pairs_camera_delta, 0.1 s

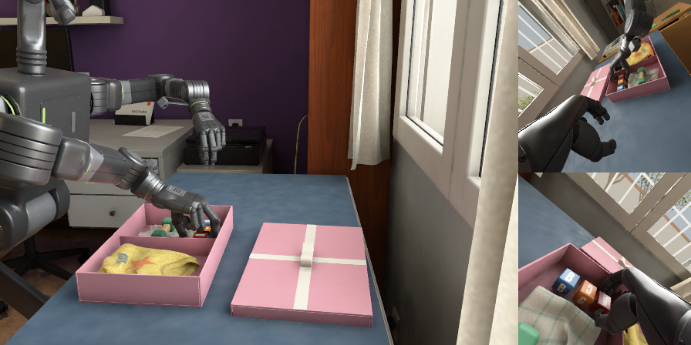R -131 145 1045, 27 93 24, 96 -24 -16, 36, tips 15 21 124, 24 72 125, 7 72 125, -10 40 61, -22 40 55. L -146 -33 1304, 8 99 11, -38 -8 92, 36, tips 15 -21 124, 24 -72 125, 6 -73 125, -10 -40 66, -22 -39 59. Base. Camera 469, -1 -96 -28

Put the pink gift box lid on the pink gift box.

R: position x=+0 y=-1 z=+0 grip=+1 thumb thumb_x=+0 thumb_y=+0 thumb_z=+0 index index_x=+0 index_y=+0 index_z=+0 middle middle_x=+0 middle_y=+1 middle_z=+0 ring ring_x=+0 ring_y=+0 ring_z=+2 little little_x=+1 little_y=+0 little_z=+2 | L: position x=+0 y=+0 z=+0 grip=-1 thumb thumb_x=+0 thumb_y=+0 thumb_z=+0 index index_x=+0 index_y=+0 index_z=+0 middle middle_x=+0 middle_y=+0 middle_z=+0 ring ring_x=+0 ring_y=+0 ring_z=+0 little little_x=+0 little_y=+0 little_z=+0 | base forward=+0 left=+0 turn_left=+0.0
